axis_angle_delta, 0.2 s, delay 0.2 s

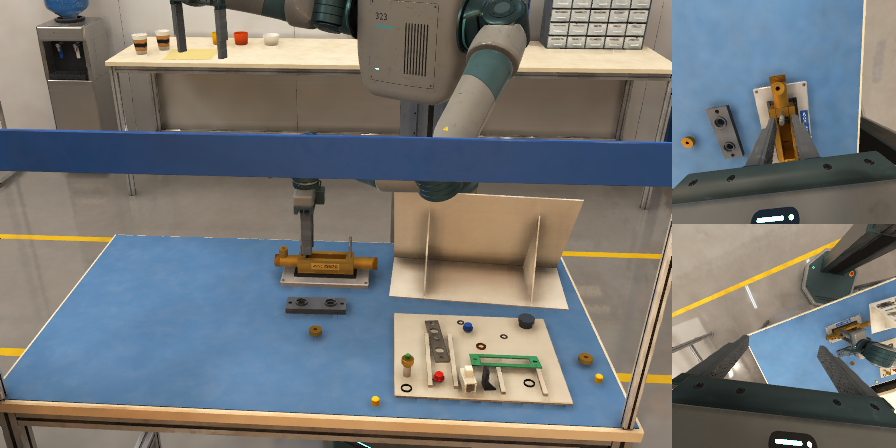R 384 -436 519, 0 0 -100, 0 100 0, 128. L 432 -84 83, 0 1 -100, -87 -49 0, 29. Base. Camera 1619 788 889, -74 -49 -45, -55 83 0

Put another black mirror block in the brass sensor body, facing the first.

right position: 0.0 0.0 0.0
left position: 0.5 1.4 6.1; rotation: 0.97 -0.26 0.00 0.1
base: 0.0 0.0 0.0
